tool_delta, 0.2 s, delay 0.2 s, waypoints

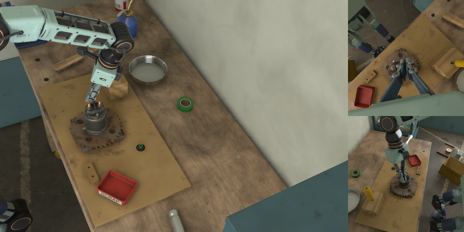R -187 975 899, -35 93 7, 4 -6 100, 3. Camera 1125, 6 76 65, 100 -8 0

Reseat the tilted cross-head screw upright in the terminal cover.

R503524500494499497497
